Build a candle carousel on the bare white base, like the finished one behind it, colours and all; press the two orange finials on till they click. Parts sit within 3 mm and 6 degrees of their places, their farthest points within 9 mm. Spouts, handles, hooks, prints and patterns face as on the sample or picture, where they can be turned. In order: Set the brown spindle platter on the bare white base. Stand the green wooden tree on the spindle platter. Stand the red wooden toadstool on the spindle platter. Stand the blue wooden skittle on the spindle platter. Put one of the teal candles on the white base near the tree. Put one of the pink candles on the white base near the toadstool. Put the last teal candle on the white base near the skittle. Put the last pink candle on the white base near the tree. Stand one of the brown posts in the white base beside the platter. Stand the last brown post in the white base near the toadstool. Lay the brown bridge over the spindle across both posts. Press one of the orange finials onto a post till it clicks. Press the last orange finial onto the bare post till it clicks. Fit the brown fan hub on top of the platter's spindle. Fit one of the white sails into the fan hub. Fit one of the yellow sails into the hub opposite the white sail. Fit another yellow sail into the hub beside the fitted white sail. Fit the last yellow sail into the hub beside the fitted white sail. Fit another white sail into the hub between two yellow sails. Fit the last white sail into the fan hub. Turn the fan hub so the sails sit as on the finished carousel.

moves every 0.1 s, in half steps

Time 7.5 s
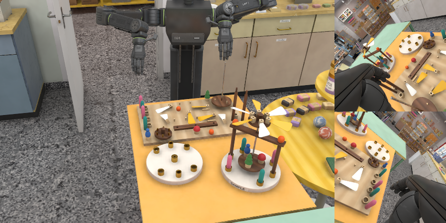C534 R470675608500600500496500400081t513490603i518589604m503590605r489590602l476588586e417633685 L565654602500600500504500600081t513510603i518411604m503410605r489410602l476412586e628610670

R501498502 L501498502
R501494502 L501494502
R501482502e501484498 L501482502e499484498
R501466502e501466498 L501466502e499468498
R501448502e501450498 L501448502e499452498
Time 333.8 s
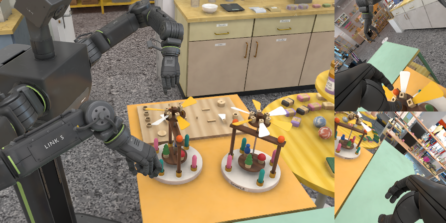C534 R486644397500600500600500491030t512518604i520561605m506560605r492534555l482533550e401612355 L500641495500600500507500600014t513479605i513442605m505463562r491466556l482467550e475601586

hold
hold
B496502500
B485507500
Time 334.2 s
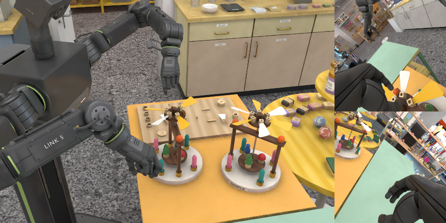C534 R486644397500600500600500491030t512518604i520561605m506560605r492534555l482533550e401612356 L500641495501600500507500600014t513479605i513442605m505463562r491466556l482467550e474601587

B470513500
B459518500
B456519500
B462517500
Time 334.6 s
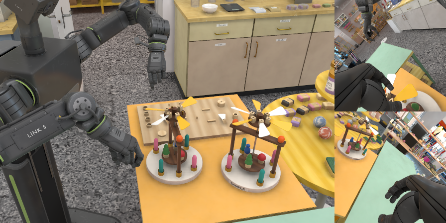C534 R471643408500600500600500491030t512518604i520561605m506560605r492534555l482533550e387612366 L486641507501600500507500600014t513479605i513442605m505463562r491466556l482467550e461602598

B474512500
hold
hold
hold
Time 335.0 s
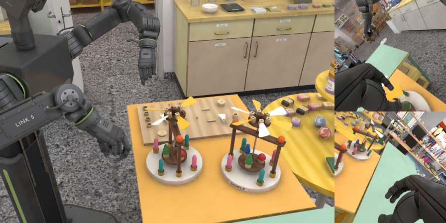C534 R466643413500600499600500491030t512518604i520561605m506560605r492534555l482533550e383612371 L481641512501600500507500600014t513479605i513442605m505463562r491466556l482467550e456601602

hold
hold
L487494509
hold
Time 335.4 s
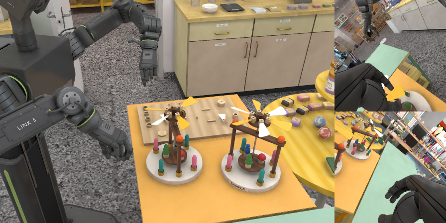C534 R466643412500600500600500491030t512518604i520561605m506560605r492534555l482533550e382612371 L481641511501600500507500600014t513479605i513442605m505463562r491466556l482467550e456601602

hold
hold
hold
hold
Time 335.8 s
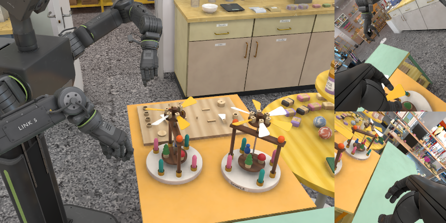C534 R467644412500600500600500491030t512518604i520561605m506560605r492534555l482533550e382612371 L482641511501600500507500600014t513479605i513442605m505463562r491466556l482467550e456601602

hold
hold
L501500502
L512506508500492500500
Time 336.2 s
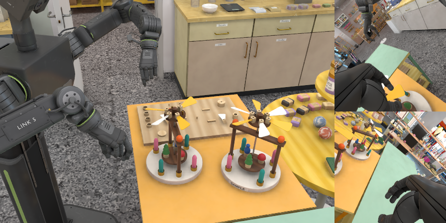C534 R467644412500600500600500491030t512518604i520561605m506560605r492534555l482533550e382612371 L481641511501600500507500600014t513479605i513442605m505463562r491466556l482467550e456601602

L529516516499484502500
L552536531497470503500
L573554543497458503500
L589570553496448505500
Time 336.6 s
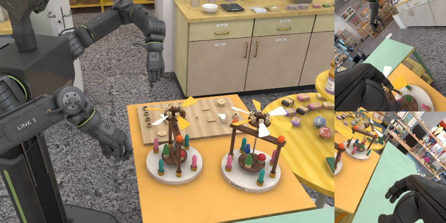C534 R467644412500600500600500491030t512518604i520561605m506560605r492534555l482533550e382612371 L489646515499600499493501600014t513479605i513442605m505463562r491466556l482467550e455604604

L597576556497444503500
L600580558495442503500
L601580557496444501500e501522504
L600580558494444500500e504520501
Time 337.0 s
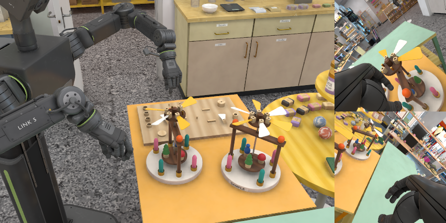C534 R467644412500600500600500491030t512518604i520561605m506560605r492534555l482533550e382612371 L505658523497600496463503593014t513479605i513442605m505463562r491466556l482467550e454609606

L600580558494444500500e510516494
L600580558494444500500
L600580558496444501500
L600580558496444501500
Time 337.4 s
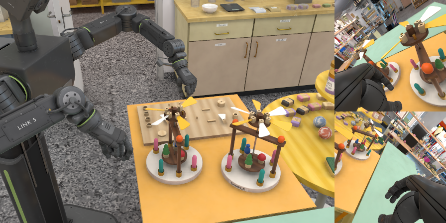C534 R467644412500600500600500491030t512518604i520561605m506560605r492534555l482533550e382612371 L521671532497600492437505577014t513479605i513442605m505463562r491466556l482467550e456612605

L601580557494444500500e532532474
L601580557494444498500
L601580557494446498500
L601580557494446498500
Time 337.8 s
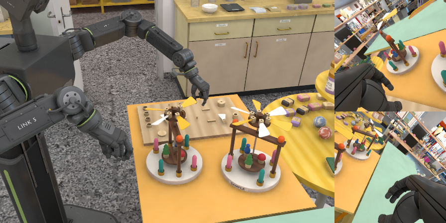C534 R467644412500600500600500491030t512518604i520561605m506560605r492534555l482533550e382612371 L537684541499599488416506555014t513479605i513442605m505463562r491466556l482467550e461617600

L601580557494444498500
L601578557494442498500
L601578557495440496500
L599578554495442496500
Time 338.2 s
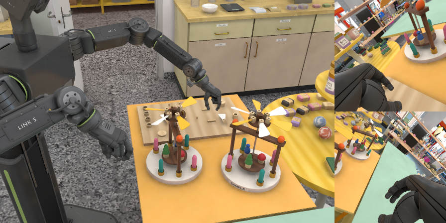C534 R467644412500600500600500491030t512518604i520561605m506560605r492534555l482533550e382612371 L554697550503599485404507526014t513479605i513442605m505463562r491466556l482467550e468624591

L594576551495448496500
L574568539497458497500
L548560528497470497500
L525540515499482496500
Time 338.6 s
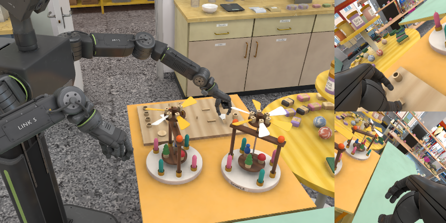C534 R467644412500600500600500491030t512518604i520561605m506560605r492534555l482533550e382612371 L567709557507598484400507502014t513479605i513442605m505463562r491466556l482467550e474635578

hold
hold
hold
hold
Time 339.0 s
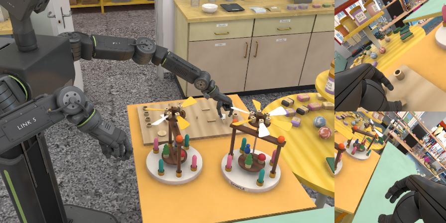C534 R467644412500600500600500491030t512518604i520561605m506560605r492534555l482533550e382612371 L569712558509598484400509498014t513479605i513442605m505463562r491466556l482467550e475638576

hold
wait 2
L494498498
hold
hold
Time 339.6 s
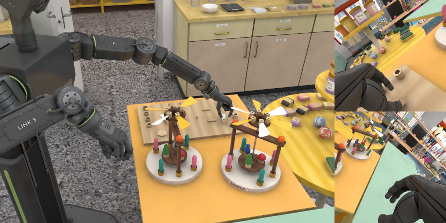C534 R467644412500600500600500491030t512518604i520561605m506560605r492534555l482533550e382612371 L569712558509598484400509498014t513479605i513442605m505463562r491466556l482467550e475638575

hold
hold
L496510499
L494522498
L494532498
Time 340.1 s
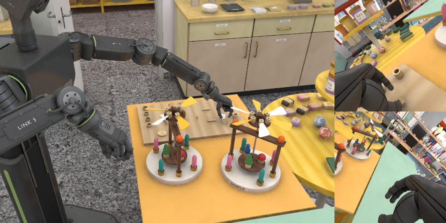C534 R467644412500600500600500491030t512518604i520561605m506560605r492534555l482533550e382612371 L568713558509598484400509498014t513479605i513442605m505463562r491466556l482467550e474640575

L494532498
L496522501500498500500
hold
L496502499
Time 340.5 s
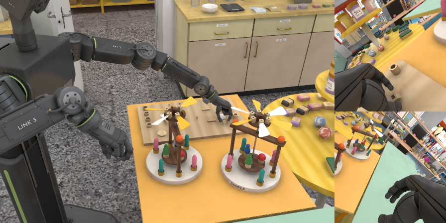C534 R467644412500600500600500491030t512518604i520561605m506560605r492534555l482533550e382612371 L568718557509598484400509497014t513479605i513442605m505463562r491466556l482467550e474643572

hold
hold
hold
Lt500494500i500504500
L496500501
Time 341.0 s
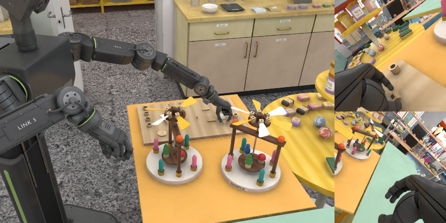C534 R467644412500600500600500491030t512518604i520561605m506560605r492534555l482533550e382612371 L568718557509598484400509497011t513477605i513444605m505463562r491466556l482467550e474644572

Li500504500
L496502501t500495500i500504500
Lt499495500i500504500
L496502499t499495500i500504500
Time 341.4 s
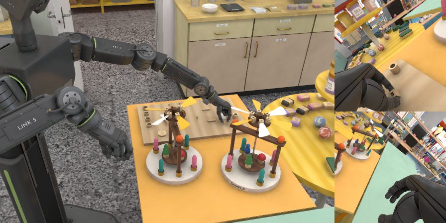C534 R467644412500600500600500491030t512518604i520561605m506560605r492534555l482533550e382612371 L568718557509598484400509497004t513472605i513447606m505463562r491466556l482467550e474644572

Lt500497499i500503499
Lt501491497i501510497m500500499r500500498l501500499
Lt502485494i503516494m500500497l501500498
Lt502483493i503517493r500500497
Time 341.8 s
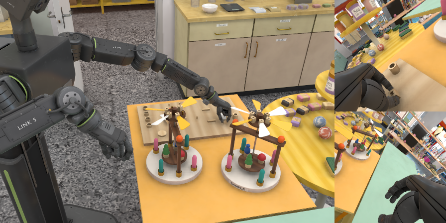C534 R467644412500600500600500491030t512518604i520561605m506560605r492534555l482533550e382612371 L568719557509598484400509497001t513470604i513448605m506463560r492466554l482467549e474645572

Li503518493m500500497l501500498
Lm500500497r500500498l501500498
L496486499r500500498
L496468499m500500497r500500498l500500498
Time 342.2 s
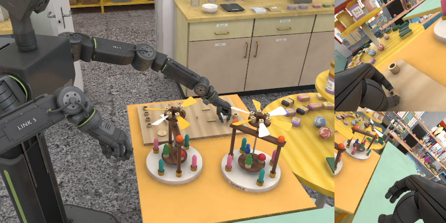C534 R467644412500600500600500491030t512518604i520561605m506560605r492534555l482533550e382612371 L568718557509598484400509497001t513470604i513449605m506463557r492466552l483467547e474644572

L493448496500504500500
L485432486500512500500m500500498r500500498l500500498
L472418472502524501500m500500498r500500498
L459404453502538501500
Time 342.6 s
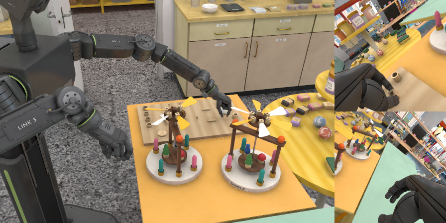C534 R467644412500600500600500491030t512518604i520561605m506560605r492534555l482533550e382612371 L566708555508598484401509505001t513470604i513449605m506463555r492467550l482467545e474636578

L448394440504550501500e480432559
L442386430504556499500m500499498r500499498l500499499e477436554
L439384427504558499500
L438384425504560501500
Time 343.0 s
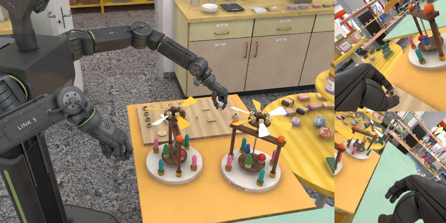C534 R467644412500600500600500491030t512518604i520561605m506560605r492534555l482533550e382612371 L558690544504599485406509534002t513470604i513449605m506462553r492466548l482466544e471625588

L440382425504560501500
L440382425504562501500
L440384425502560501500
L438384425502556501500e504464495
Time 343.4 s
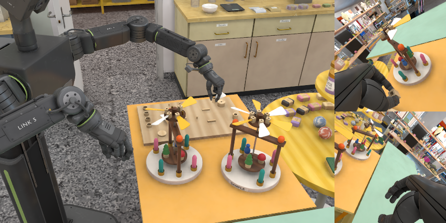C534 R467644412500600500600500491030t512518604i520561605m506560605r492534555l482533550e382612371 L548672532499599487422508562002t513470604i513449605m506462552r492466548l482466543e468620591

L439390421502556501500e503462488
L437398419504560501500
L439416419504566499500
L441438422504574499500
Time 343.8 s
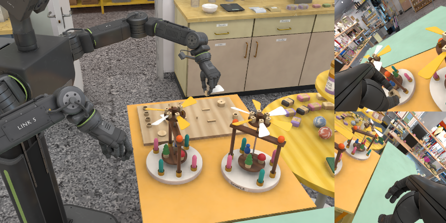C534 R467644412500600500600500491030t512518604i520561605m506560605r492534555l482533550e382612371 L539657520496599491446506584002t513470604i513449605m506462552r492466548l482466543e469614589

L437454419503578497500
L427464410503578497500
L418470399501576496500e528494441
L409474392501574496500e528492437
